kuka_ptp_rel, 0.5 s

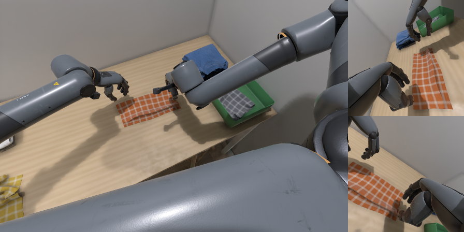R joints 79 65 -111 130 27 -61 109, 482 -114 123, -7 0 -100, 100 -2 -7, 29, tips 17 26 123, 26 72 124, 6 72 124, -15 71 121. L joints 43 58 -61 112 63 -50 5, 538 103 117, -5 6 -100, -56 83 8, 29, tips 17 -25 123, 26 -70 124, 6 -71 124, -15 -71 121. Torso joints 708. Base. Camera 111 -17 662, 44 -12 -89, -26 -96 0

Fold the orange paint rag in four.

R: PTP_REL {A1 2.58, A2 0.69, A3 -2.97, A4 -6.17, A5 -1.71, A6 16.08, A7 -14.19}
R: GRIP(31.9)
R: SET_thumb({thumb_x -0.5, thumb_y -3.0, thumb_z 0.8})
R: SET_index({index_x -0.3, index_y 0.0, index_z 1.0})
R: SET_middle({middle_x 0.0, middle_y 0.5, middle_z 1.0})
L: PTP_REL {A1 -0.13, A2 -0.28, A3 -0.68, A4 -2.91, A5 1.33, A6 3.30, A7 -2.83}
L: GRIP(32.3)
L: SET_thumb({thumb_x 0.0, thumb_y 2.7, thumb_z 0.5})
L: SET_index({index_x -0.1, index_y -1.6, index_z -0.1})
